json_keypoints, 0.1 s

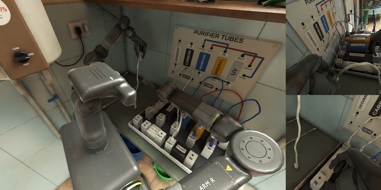R 387 147 1068, -18 31 -93, 87 50 0, 30, tips 15 24 124, 24 69 126, 7 69 125, -10 40 66, -21 39 60. L 471 418 1218, -21 -27 -94, -78 63 -1, 2, tips 15 -36 124, 16 -60 126, 7 -45 62, -10 -43 56, -22 -42 51. Base. Camera 28 -249 1569, 43 63 -65, 82 -57 0
{"right": {"points": [407.8, 110.5, 1180.5, 364.9, 134.9, 1068.3, 408.2, 159.9, 1068.3], "thumb": [15.1, 24.3, 124.4], "index": [23.8, 69.4, 125.6], "middle": [6.6, 69.1, 125.2], "ring": [-10.1, 40.3, 66.2], "little": [-21.5, 39.0, 59.7]}, "left": {"points": [495.5, 450.6, 1330.9, 462.3, 424.9, 1218.0, 479.1, 411.3, 1218.2], "thumb": [15.2, -36.0, 124.2], "index": [16.4, -60.3, 125.9], "middle": [6.8, -44.8, 62.4], "ring": [-10.2, -42.6, 56.1], "little": [-22.0, -41.9, 50.9]}, "base": [0.0, 0.0, 0.000]}

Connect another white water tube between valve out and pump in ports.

{"right": {"points": [408.0, 110.3, 1180.7, 365.2, 134.7, 1068.5, 408.4, 159.6, 1068.5], "thumb": [14.8, 24.1, 124.3], "middle": [6.6, 69.8, 125.2], "little": [-21.4, 38.6, 59.8]}, "left": {"points": [468.9, 461.8, 1348.1, 431.8, 419.9, 1241.5, 448.9, 409.1, 1241.7], "thumb": [17.1, -50.9, 119.3], "index": [18.5, -44.5, 120.2], "middle": [6.7, -44.8, 63.2], "ring": [-10.3, -42.8, 56.0], "little": [-21.4, -41.5, 51.0]}}
